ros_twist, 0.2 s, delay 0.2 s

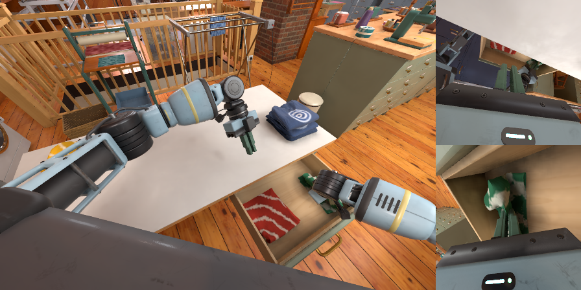R 517 -355 718, 32 -43 -84, -53 66 -54, 4. L 524 -28 907, -40 -47 -78, 79 -61 -4, 9. Base. Head 12 50. Camera 185 16 1317, 63 13 -77, 21 -98 0

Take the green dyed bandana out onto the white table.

right_twist: {linear: {x: -0.036, y: 0.041, z: -0.021}, angular: {x: 0.17, y: 0.11, z: 0.00}}
right_gripper: {position: 0.000}
left_twist: {linear: {x: 0.000, y: 0.000, z: 0.000}, angular: {x: 0.00, y: 0.00, z: 0.00}}
left_gripper: {position: 0.009}
cmd_vel: {linear: {x: 0.000, y: 0.000}, angular: {z: 0.00}}
head: {pan: 0.00, tilt: 0.00}
